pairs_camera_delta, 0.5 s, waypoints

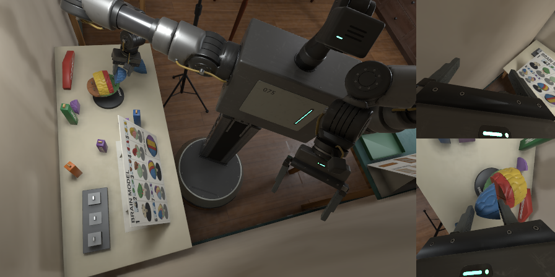R -393 -301 1110, -48 45 76, -83 4 -55, 54. L 214 145 571, -34 88 33, -83 -45 35, 110. Base. Camera 1955, 21 -38 -90

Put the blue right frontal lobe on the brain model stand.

R: position x=-18 y=+16 z=+25 rotation rx=+4.2 ry=-4.9 rz=-7.1 grip=-3 | L: position x=+0 y=+0 z=+0 | base forward=+0 left=+0 turn_left=+0.0
